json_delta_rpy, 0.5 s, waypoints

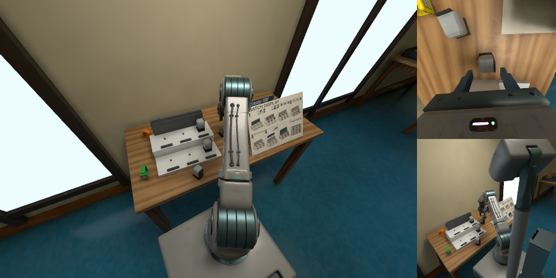R 606 -329 115, 0 0 -100, -100 1 0, 63. Base. Camera -7 113 786, 59 -32 -74, -47 -88 0

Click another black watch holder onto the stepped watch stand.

{"arm": {"position": {"x": -1.3, "y": -3.4, "z": -64.6}, "rotation": {"roll": -0.7, "pitch": -0.2, "yaw": -0.5}}}
